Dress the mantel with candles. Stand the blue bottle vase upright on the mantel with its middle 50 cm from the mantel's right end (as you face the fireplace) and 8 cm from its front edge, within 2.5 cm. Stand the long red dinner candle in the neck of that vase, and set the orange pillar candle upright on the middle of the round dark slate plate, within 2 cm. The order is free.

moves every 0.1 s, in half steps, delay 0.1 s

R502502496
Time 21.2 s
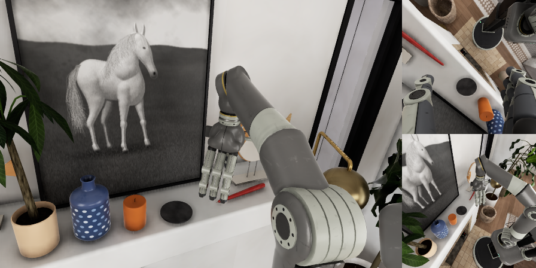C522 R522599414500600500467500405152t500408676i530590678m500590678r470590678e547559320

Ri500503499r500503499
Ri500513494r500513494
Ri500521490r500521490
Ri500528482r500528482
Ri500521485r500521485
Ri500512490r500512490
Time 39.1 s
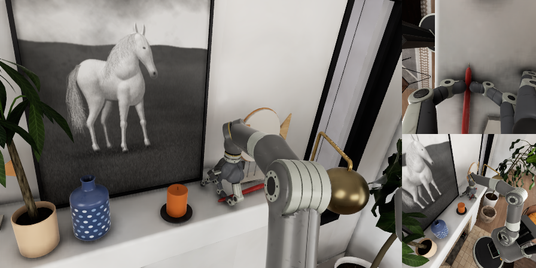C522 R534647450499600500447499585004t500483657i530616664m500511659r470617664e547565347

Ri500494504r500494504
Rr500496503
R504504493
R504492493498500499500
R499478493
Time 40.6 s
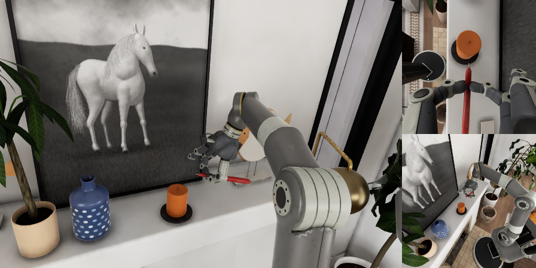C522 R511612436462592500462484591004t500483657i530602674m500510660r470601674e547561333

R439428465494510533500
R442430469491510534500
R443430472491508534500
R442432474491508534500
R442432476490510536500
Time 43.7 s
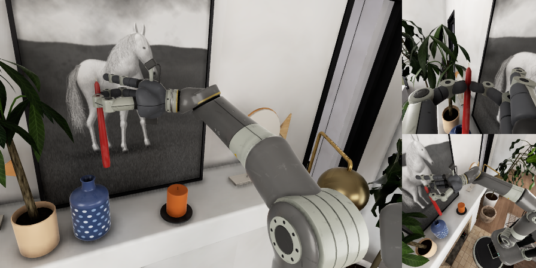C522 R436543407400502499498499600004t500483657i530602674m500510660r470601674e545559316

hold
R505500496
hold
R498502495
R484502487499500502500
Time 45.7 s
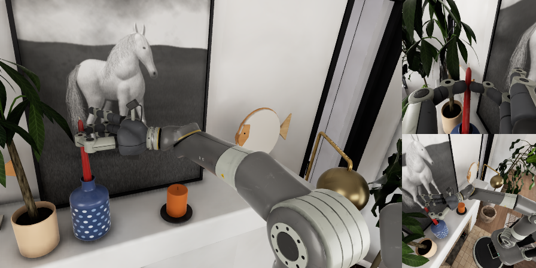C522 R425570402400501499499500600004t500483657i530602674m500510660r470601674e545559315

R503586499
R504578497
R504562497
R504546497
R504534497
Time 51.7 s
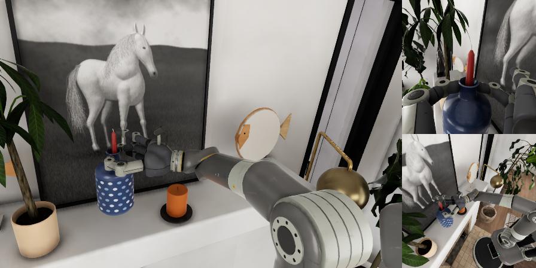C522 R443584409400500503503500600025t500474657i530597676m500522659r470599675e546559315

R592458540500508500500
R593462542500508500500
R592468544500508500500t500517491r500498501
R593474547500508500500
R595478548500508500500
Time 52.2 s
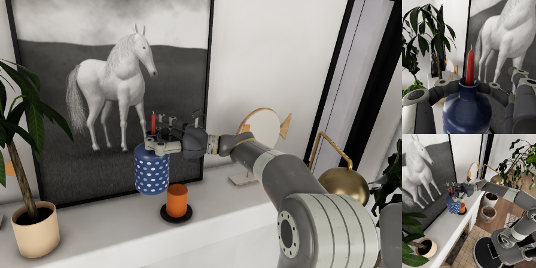C522 R468573422401500511511500599025t500474657i530594676m500522659r470596676e548559315

R596484546500510500500
R596490544502508501500
R597502543502508501500
R597514543500508500500
R594530536500506500500
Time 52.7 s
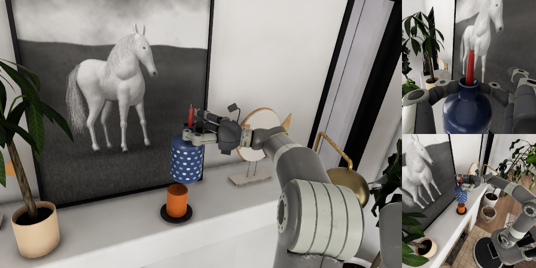C522 R494571436402500520520500598025t500474657i530594676m500522659r470595676e549560323

R588546531500506500500
R574566523e518508543
R556582514500502500500
R538590504
R516588495
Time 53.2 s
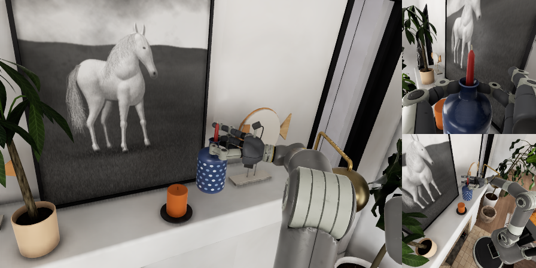C522 R516589445403499524524500597025t500474657i530594676m500523659r470595676e554561335

R498566490501500498500
R491542484
R484526478
R481518476
R477508479
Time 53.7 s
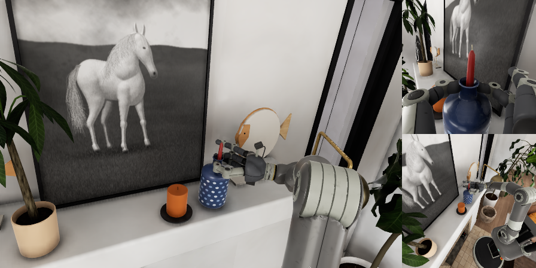C522 R519604446403498524524500597025t500474657i530594676m500523659r470595676e554562336

hold
R494504499
hold
hold
hold
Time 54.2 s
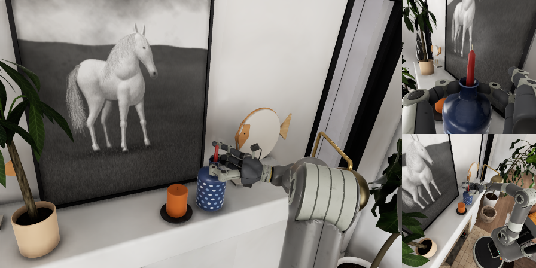C522 R516605444403500524524500597025t500474657i530594676m500523659r470595676e554562336

R503502504t500510496m500484493
Rt500501500m500498500
Rt500499500m500501500
R501502498t500498499m500502499
Rt500497499m500503499
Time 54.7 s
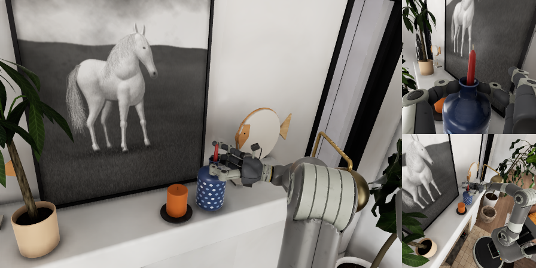C522 R516605444403500524524500597029t500472658i530594676m500524660r470595676e554562338

Rt500493501i500507497m500507500r500507497
R503502499t500487507i500517491m500514507r500517491
Rt500486508i500520488r500519489
Rt500492505i500519487m500508505r500515490
Rt500498501i500515489r500512491
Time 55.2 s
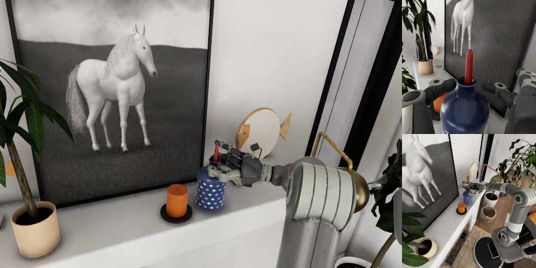C522 R516605445403500524524500597055t500459663i530611668m500537665r470611668e555562338

R506498492t500498505i500510492m500506509r500511491
R515496488t500490512i500507495m500512512r500509493
R533494484
R551492480500500500500t500493507m500506505
R567488477r500501499
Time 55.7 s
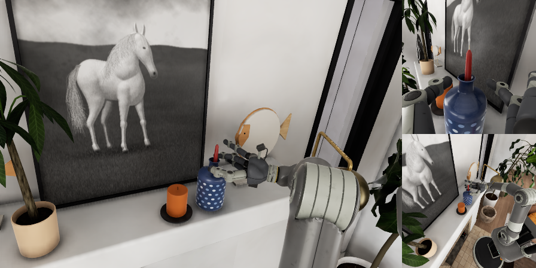C522 R523604443403500524524500597077t500449674i530624657m500550677r470624657e555562337

R577488475
R577488475
R571488477t500501500
R558490481t500500499
R537494486t500499500
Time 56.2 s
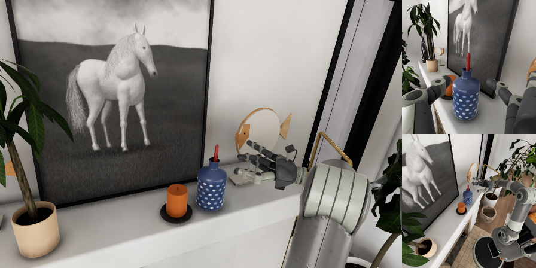C522 R544601438403500525525500597080t500448676i530625657m500550678r470625657e559563337

R517496489
R500498491
hold
hold
Rt500501500
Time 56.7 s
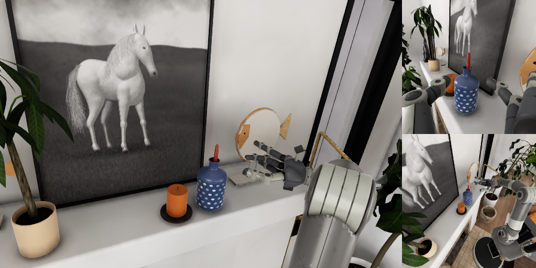C522 R549600437403499524524500597080t500447676i530625657m500550678r470625657e561563336

hold
hold
R496502500
R491500500
R490500497
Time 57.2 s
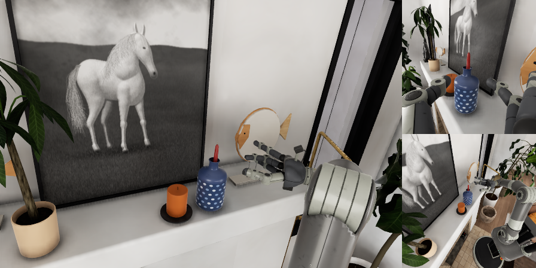C522 R549600437403499524524500597080t500447676i530625657m500551678r470625657e561563336

hold
hold
hold
hold
hold
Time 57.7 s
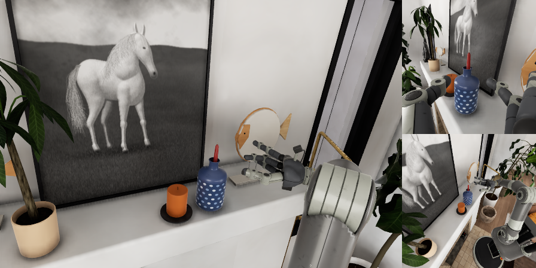C522 R548600437403499524524500597080t500447676i530625657m500551678r470625657e560562336

hold
hold
hold
hold
hold
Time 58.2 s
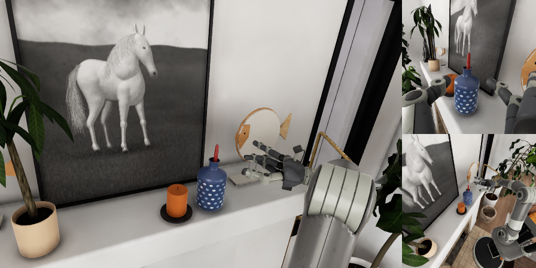C522 R548600437403499524524500597080t500447676i530625657m500551678r470625657e560562336

hold
hold
hold
hold
hold
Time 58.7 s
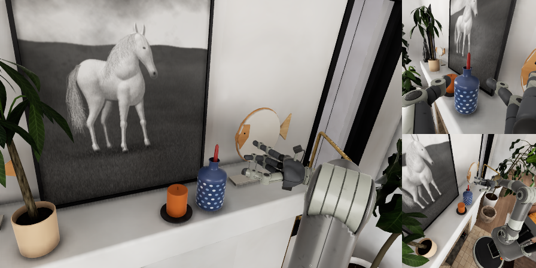C522 R548600437403499524524500597080t500447676i530625657m500550678r470625657e560562336

done
